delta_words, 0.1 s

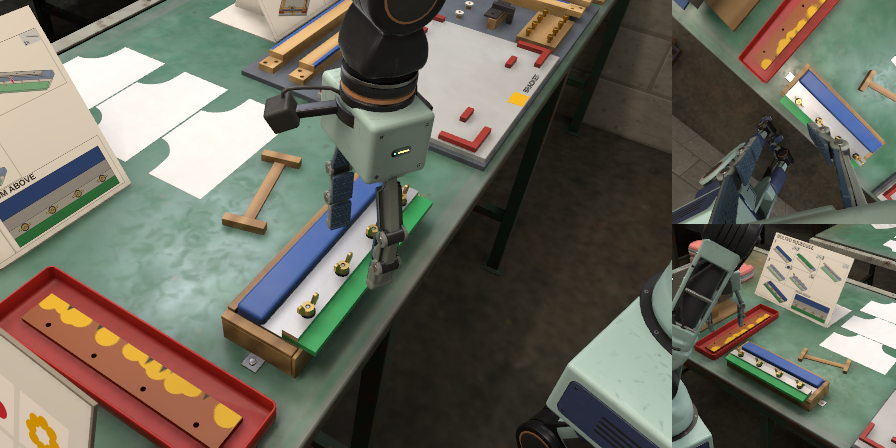R 49 468 450, 0 100 0, -44 0 90, 80. Base. Camera 1520, 4 70 71, 100 -5 0

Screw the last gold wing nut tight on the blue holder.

done
